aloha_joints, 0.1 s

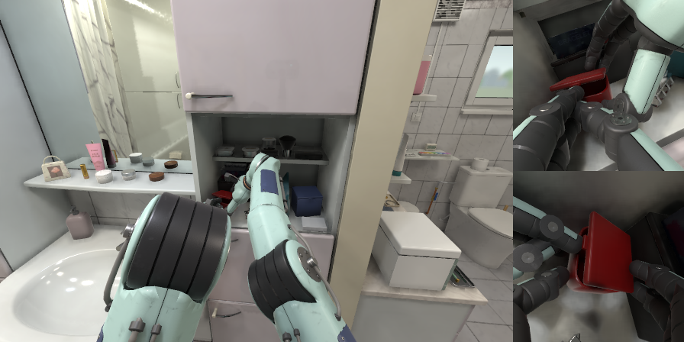R joints 130 -71 108 48 56 70 -14, 819 184 51, 50 49 -71, 87 -27 42, 76, tips 0 -48 176, 15 48 178, -15 53 179. L joints 124 -45 104 119 128 59 -75, 757 207 52, 95 -20 -23, -25 -94 -23, 0, tips 0 -25 171, 15 -29 191, -15 -26 190. Torso joints 520. Camera 62 9 515, 91 9 -40, 10 -99 0
[2.171, -0.783, 1.816, 2.084, 2.241, 1.036, -1.312, 0.00, 0.000, -0.025, 0.171, 0.015, -0.029, 0.191, -0.015, -0.026, 0.190, 2.262, -1.235, 1.882, 0.833, 0.979, 1.219, -0.236, 0.50, 0.000, -0.048, 0.176, 0.015, 0.048, 0.178, -0.015, 0.053, 0.179, 0.520]

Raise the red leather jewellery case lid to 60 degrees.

[2.183, -0.777, 1.819, 2.077, 2.217, 1.039, -1.311, 0.00, 0.000, -0.039, 0.160, 0.015, -0.018, 0.190, -0.015, -0.002, 0.186, 2.259, -1.251, 1.834, 0.825, 1.008, 1.248, -0.250, 0.50, 0.000, -0.049, 0.176, 0.015, 0.050, 0.178, -0.015, 0.053, 0.179, 0.520]
